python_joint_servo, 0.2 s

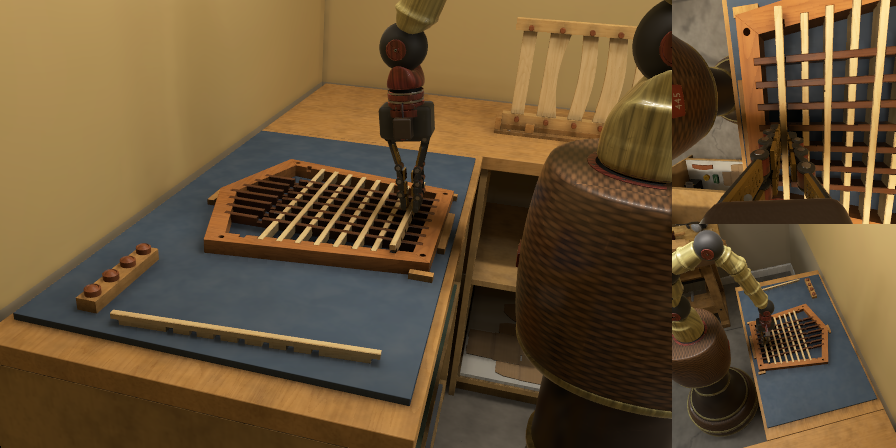R joints 6 9 44 107 -2 27 -98, 411 -44 70, -14 0 -99, 99 6 -14, 9. Torso joints 249. Base. Camera 181 1062 537, 29 -86 -42, -94 -34 4
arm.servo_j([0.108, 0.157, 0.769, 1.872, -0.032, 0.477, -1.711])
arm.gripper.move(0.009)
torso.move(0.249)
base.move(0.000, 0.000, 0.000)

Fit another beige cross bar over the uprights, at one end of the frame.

arm.servo_j([0.116, 0.162, 0.777, 1.870, -0.037, 0.458, -1.712])
arm.gripper.move(0.000)
